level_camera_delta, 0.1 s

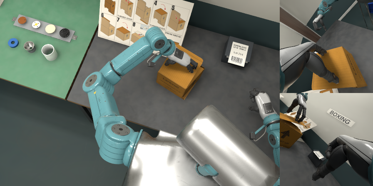R 458 1122 373, -13 77 63, -16 -64 75, 34, tips 15 -17 121, 19 31 88, 5 33 87. L 164 1105 491, 6 100 8, -96 3 26, 96, tips 15 9 124, 21 -103 125, 4 -102 125. Base. Camera 2102, 0 95 32, 100 0 0

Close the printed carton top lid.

Rt501500500i500500500m500500500 L504519505500500500499t500500500i500500500m500500500
